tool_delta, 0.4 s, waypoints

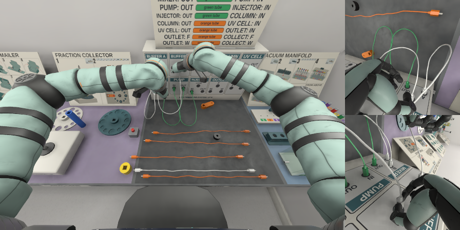R 35 313 540, 11 55 83, -98 18 0, 4, tips 17 27 90, 16 48 91, 5 38 52. L -80 357 423, -49 50 71, -71 -70 1, 13, tips 14 -21 90, 15 -58 91, 6 -37 62. Base. Head 0 46. Camera 1389, 0 78 62, 100 0 0

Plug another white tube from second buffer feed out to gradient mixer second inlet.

R496500501500473500497t500515492i502487492m500500500 L500500501500500500499t499500499i500500500m500500500 B500500500
